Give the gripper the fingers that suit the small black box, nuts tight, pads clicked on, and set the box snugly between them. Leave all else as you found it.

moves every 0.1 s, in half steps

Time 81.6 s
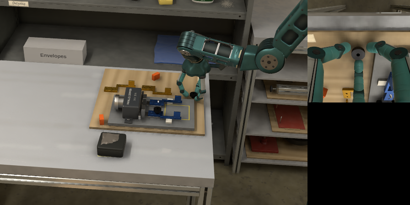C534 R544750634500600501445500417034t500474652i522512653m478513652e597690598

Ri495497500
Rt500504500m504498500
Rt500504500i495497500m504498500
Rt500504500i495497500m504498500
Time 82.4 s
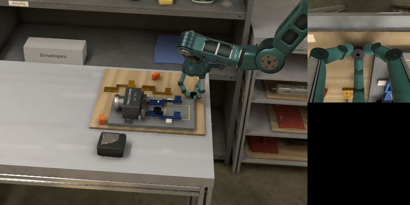C534 R544750634500600501444500417021t500480652i515509653m484509653e597690598

hold
Rt500508497i490494495
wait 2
R500484500
R497466499498498501500
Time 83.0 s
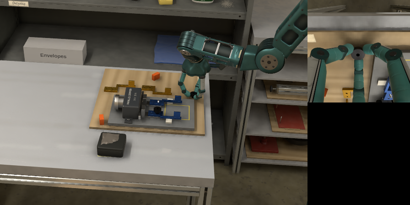C534 R544750634500600501444500417021t500480652i515509652m484509652e597690598

R491444496498488501500
R482432490500472500500
R466442479500446500500
R452464468500424500500
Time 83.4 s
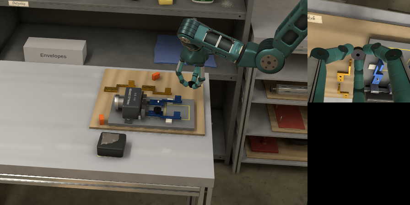C534 R541738633499600500457500410021t500480652i515509652m484509652e596690597

R443484465500414500500
R441494466500412500500
R441498466500410500500
R444500466501412502500
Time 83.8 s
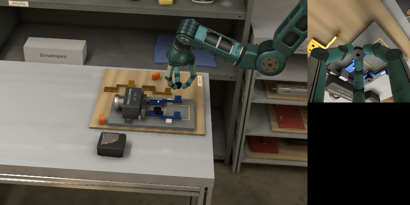C534 R528735624501600500526500403020t500480652i515509652m484509652e595690594

R447504467499418503500
R448506469498422501500
R453510473498430501500
R459514476499438503500
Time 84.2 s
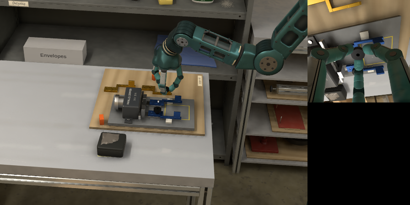C534 R518736619501600500570500429020t500480652i515509652m484509652e593689594

R470520481499454503500
R481522488498470501500
R491516494498486501500
R499506498498496501500
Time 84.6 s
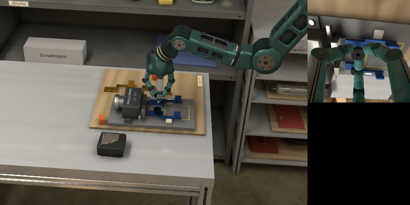C534 R512740615500600500588500453020t500480652i515509652m484509652e592688594

hold
Ri490493495m510493495
R500500500i491493495m510493495
Ri491493495m510493495
R500502500i491493495m510493495
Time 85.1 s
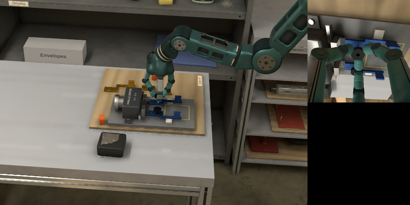C534 R512740615500600500588500453021t500480652i515509652m484509652e592688594

R501504502i491493495m510493495
R502508503i491493495m510493495
R501508502i491493495m510493495
R502508499i491493495m510493495
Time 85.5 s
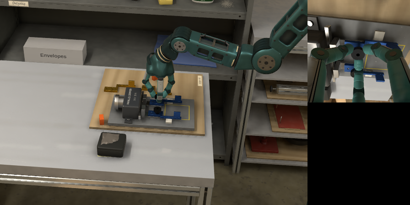C534 R512742615500600499588500453020t500480652i515509652m484509652e592689594

R500506500i491493495m510493495
R500504500i491493495m510493495
Ri491493495m509493495
Ri490493495m509493495
R500502500i491493495m509493495
Ri491493495m509493495
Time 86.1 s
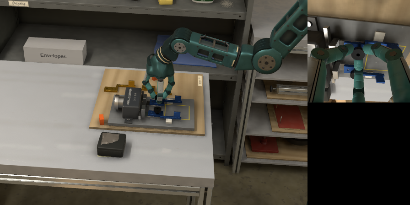C534 R512742615500600500588500453020t500480652i515509652m484509652e592689594

R500500500500506500500t500509496i490492494m510492494
R498498501500514500500i489492494m511492494
R497498499499540498500i489492494m511492494
R498498501498578497500i489492494m511492493
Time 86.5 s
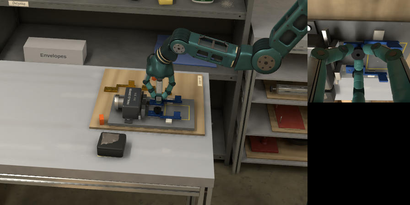C534 R512742615500600499581499442020t500481652i515509652m484509652e591688594

R498500501497604495500i489492494m511492493
R498500501495612496500i489492494m511492493
R498498501494612499500i489492494m511492494
R498498501494612499500i489492494m511492494
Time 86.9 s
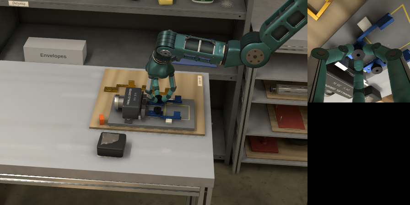C534 R512742615500600495517495402020t500481652i515509652m484509652e580682593

R499498503494612499500i489492494m511492494
R501498502494612501500i489492494m511492494
R501498502495612503500i489491494m511492494
R501498502495612503500i489491494m511492494
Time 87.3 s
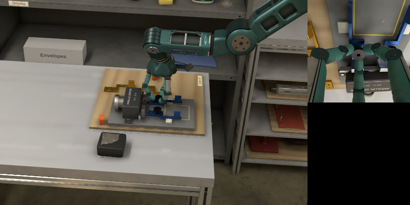C534 R512742615494600493441491420020t500481652i515509653m484509652e570672595

R501498502497614502500t500508497i489491494m511492494
R500498500497614502500i489491494m511492494
R502498499497612502500i488491493m511492494
R502498499497612502500i488491493m511492494
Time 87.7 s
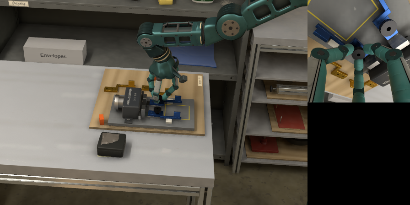C534 R512742615489599500401489489020t500481652i515509653m484509652e563663600

R500498500497612502500i488491493m511492494
R500498500498614501500i488491493m511492494
R500498500498614501500i488491493m511492494
R500498500496614500500i488491493m511492494
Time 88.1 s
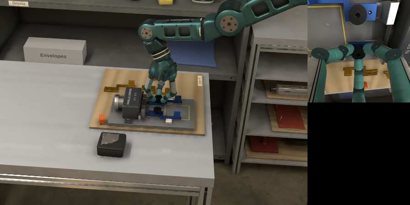C534 R512742615491599508418488556020t500481652i515509653m484509652e564663605

R500498500496612500500i488491493m511492494
R500500500496614500500i488491493m511492494
R500500500495614503500i488491493m511492494
R501498502496614505500i488491493m511492494
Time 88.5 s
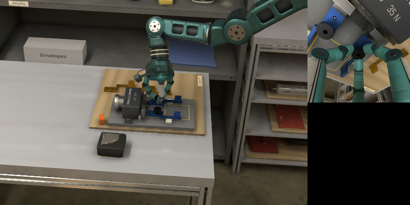C534 R512742615500599510485490598020t500481652i515509653m484509652e572672606

R501498502496614505500i488491493m511492494
R500500500496614505500i488491493m510492494
R500500500496612505500i488491493m510492494
R502498499499614506500i488491493m511492494
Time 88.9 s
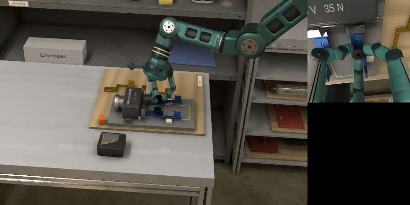C534 R512742616506600505569493572020t500481652i515509653m484509652e583682603

R502498499499614506500i489491493m511492494
R500500500500612504500i489491493m510492494
R500498500500588504500i489491493m510493494
R499498498500546504500i489491494m511492494
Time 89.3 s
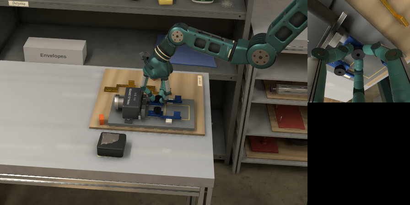C534 R512743616506600500599494510020t500481652i515509652m484509652e590687598

Ri489491494m511492494
Ri489491493m511492493
Ri489491493m511492494
R499498498502494499500t500504498i494495497m506496497
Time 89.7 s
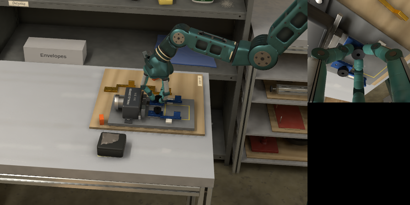C534 R512742615504600499600495498020t500481652i515509652m484509652e590687598

R499498498502486499500t500499500i500500501m500500501
R499498498500460500500i501500500m499500500
R500498500499422498500t500498500i501501500m499501500
R500498500501396497500t500498500i501501499m498501499
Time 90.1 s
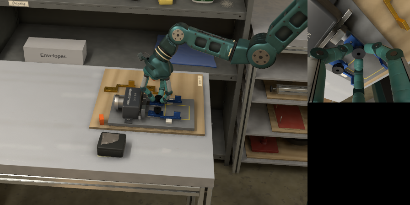C534 R512742615505600501598495519024t500479652i517510654m483510653e589686599

R500500500501388497500t500498500
R500500500501388497500t500499500m498501500
R500498500502388499500t500501500
R500498500502386499500t500501500
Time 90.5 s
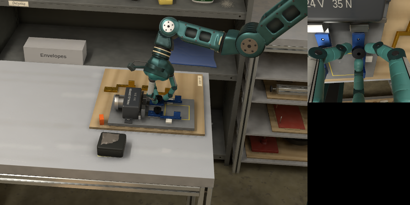C534 R512742615503600507545492589027t500477652i519511653m481511652e580679604

R500500500503388498500
R500500500503388498500
R500498500503388501500
R500498500501388502500
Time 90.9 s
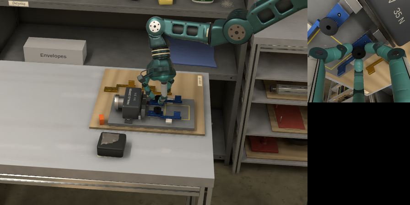C534 R512742615496599510465489593027t500478652i519511653m481511652e570669606

R502500499503388501500
R502498499503388501500i502501500
R501498502500388500500t500499500
R500498500500388500500
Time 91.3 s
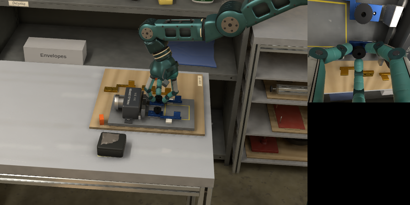C534 R512742615489599504408488538028t500478652i520511653m481511652e563662604

R500500500500388500500m499501500
R500502500501388497500
R498500501502388496500
R497498499503388498500
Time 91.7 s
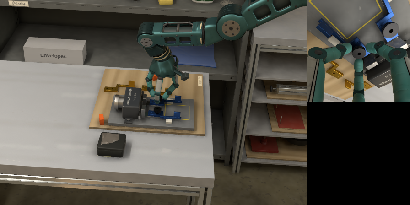C534 R512742616490599495409489459030t500477652i520512653m480512652e564665599

R500500500502388499500
R500500500503388498500
R500502500504386500500
R501502497504386500500
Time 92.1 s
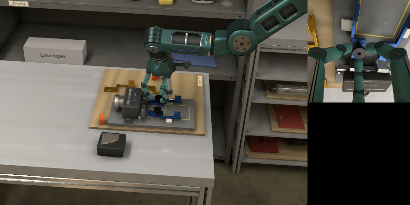C534 R512742616497600492469491405030t500477652i520512653m480512652e573675595

R501500497504388500500
R500500500504388502500
R500500500504390502500
R503502501503388501500
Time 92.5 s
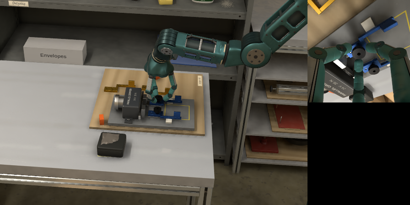C534 R512742615502600494539494408030t500477652i520512653m480512652e584684593

R502502499501388502500
R501502502499412503500
R499500503499456503500
R500500500
